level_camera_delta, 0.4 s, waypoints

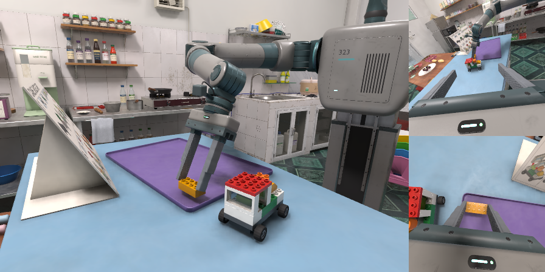R -27 248 523, -32 90 -30, -68 0 73, 62. L 446 26 320, -82 35 45, 52 17 83, 128. Base. Camera 1135, 0 26 97, 100 -1 0

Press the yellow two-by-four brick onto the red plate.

R563407441500495500489 L500500500500500500500 B500500500
